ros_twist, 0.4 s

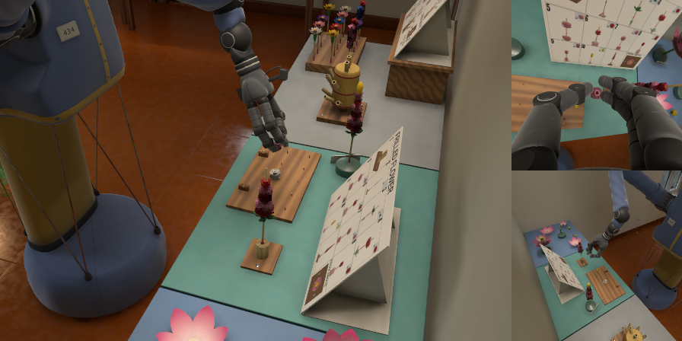R 821 -130 244, 54 -22 -82, 6 -96 29, 10, tips 0 -18 176, 15 12 177, -15 18 178. Camera 1182 -1127 981, -31 72 -62, 92 40 1

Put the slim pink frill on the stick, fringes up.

twist: {linear: {x: -0.006, y: -0.208, z: 0.114}, angular: {x: 0.00, y: -0.02, z: 0.18}}
gripper: {position: 0.000}
thumb: {thumb_x: 0.000, thumb_y: 0.000, thumb_z: 0.000}
index: {index_x: 0.000, index_y: 0.000, index_z: 0.000}
middle: {middle_x: 0.000, middle_y: 0.000, middle_z: 0.000}
